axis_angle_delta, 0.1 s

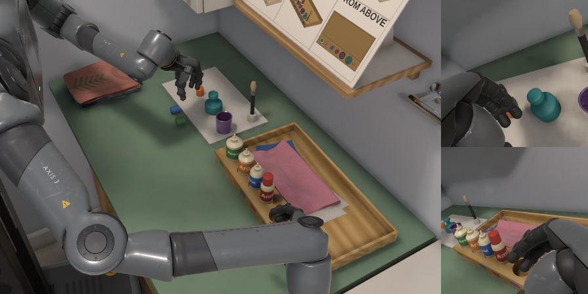R 527 -326 143, -42 67 -61, 85 52 0, 53, tips 17 12 124, 27 81 125, 6 81 125, -13 40 67. L 478 201 122, 0 0 -100, -71 -71 0, 44, tips 17 -16 123, 26 -77 125, 6 -77 125, -13 -40 67. Camera 261 -930 991, 19 70 -69, 96 -27 -1

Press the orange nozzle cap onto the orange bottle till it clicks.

right position: 0.0 0.0 0.0; gripper: 5.3; thumb: 0.0 0.0 0.0; index: 0.0 0.0 0.0; middle: 0.0 0.0 0.0; ring: 0.0 0.0 -0.1
left position: 0.0 3.4 -0.9; rotation: 0.12 0.02 0.99 4.4; gripper: 4.4; thumb: 0.0 0.0 0.0; index: 0.0 0.0 0.0; middle: 0.0 0.0 0.0; ring: 0.0 0.0 0.0
